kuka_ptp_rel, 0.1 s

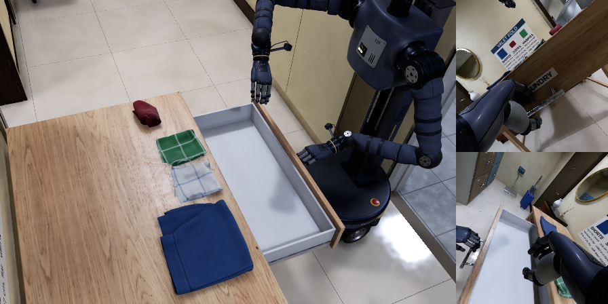R joints 86 39 -90 100 98 -40 -15, 540 -19 954, 7 20 -98, 33 92 21, 30, tips 15 24 124, 21 69 126, 4 70 125, -12 69 121, -28 72 109. L joints -8 32 -55 107 -67 -55 94, 401 123 670, 57 1 -82, -82 1 -57, 37, tips 15 -21 124, 21 -72 125, 4 -75 126, -12 -73 122, -28 -75 109. Torso joints 653. Base. Camera 1218 1075 2046, -30 -60 -74, -92 38 6

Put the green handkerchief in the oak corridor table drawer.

R: PTP_REL {A1 -0.03, A2 -0.02, A3 0.01, A4 -0.08, A5 0.06, A6 -0.01, A7 -0.08}
R: GRIP(30.1)
L: PTP_REL {A1 -0.49, A2 1.35, A3 0.49, A4 3.98, A5 3.48, A6 -0.63, A7 -3.72}
L: GRIP(36.4)
L: SET_middle({middle_x 0.0, middle_y 1.8, middle_z 0.2})
